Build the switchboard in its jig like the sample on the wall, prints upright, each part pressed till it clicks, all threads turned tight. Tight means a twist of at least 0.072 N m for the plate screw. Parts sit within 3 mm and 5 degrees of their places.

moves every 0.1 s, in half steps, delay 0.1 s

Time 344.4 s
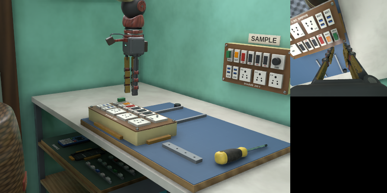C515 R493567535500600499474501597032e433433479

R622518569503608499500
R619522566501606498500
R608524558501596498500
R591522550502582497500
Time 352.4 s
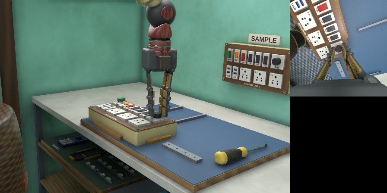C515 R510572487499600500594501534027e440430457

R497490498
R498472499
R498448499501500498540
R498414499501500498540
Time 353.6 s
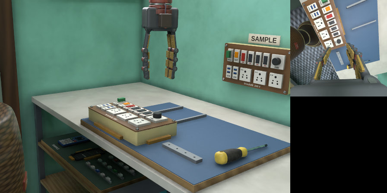C515 R510544487499600499594501533063e428419452

R497496498
hold
hold
hold
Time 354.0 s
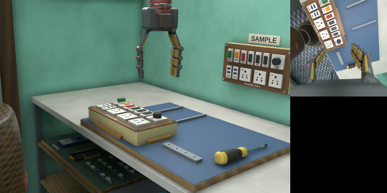C515 R510544487500600500594501533090e428419452

hold
hold
hold
hold
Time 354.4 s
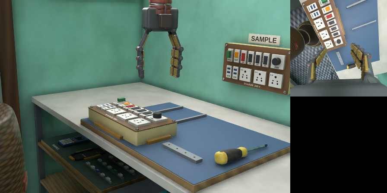C515 R510544487499600499594501533090e428419452

hold
hold
hold
hold
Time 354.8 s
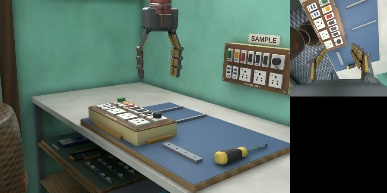C515 R510544487499600499594501533090e428419452

done
